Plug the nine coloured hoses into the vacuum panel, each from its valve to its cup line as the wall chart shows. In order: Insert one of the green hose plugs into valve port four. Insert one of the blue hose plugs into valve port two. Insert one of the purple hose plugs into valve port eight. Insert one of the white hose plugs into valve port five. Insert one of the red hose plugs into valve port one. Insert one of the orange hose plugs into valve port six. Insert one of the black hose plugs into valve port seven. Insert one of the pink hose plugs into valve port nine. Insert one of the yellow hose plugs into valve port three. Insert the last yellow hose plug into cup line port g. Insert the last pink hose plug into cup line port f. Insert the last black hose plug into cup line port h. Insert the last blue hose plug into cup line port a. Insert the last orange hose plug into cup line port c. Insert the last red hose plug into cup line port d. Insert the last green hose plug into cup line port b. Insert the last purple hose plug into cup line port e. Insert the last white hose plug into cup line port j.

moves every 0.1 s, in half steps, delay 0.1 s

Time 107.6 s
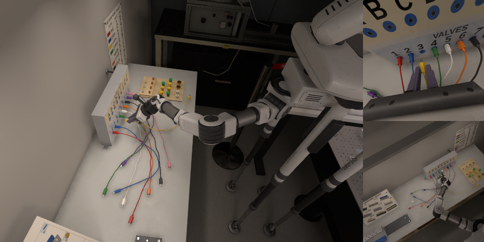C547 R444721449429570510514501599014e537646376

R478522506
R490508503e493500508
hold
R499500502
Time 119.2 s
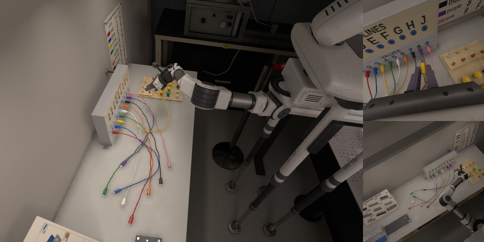C547 R465698493431570519526500597014e531626401

R411494479500480500500
R427508489499490502500
R448512500
R471510503
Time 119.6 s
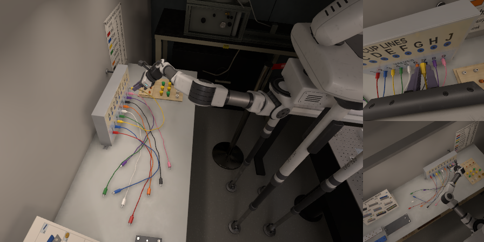C547 R447697489429570507510500600014e529630409

R487504501500500500500
R496500500
hold
hold
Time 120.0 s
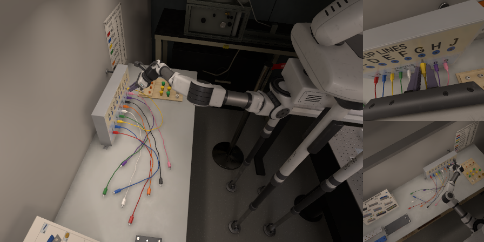C547 R444698489429570507510500600014e528631410

hold
hold
R493500501
R486500503
R484502502
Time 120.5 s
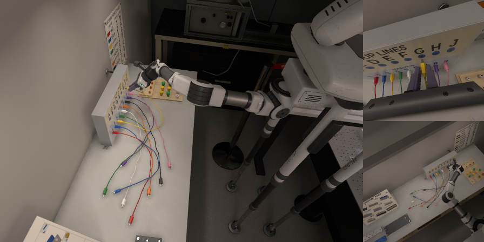C547 R442698490429570507510500600014e528632410

R484500502
R481500503
R480498502
R477500504
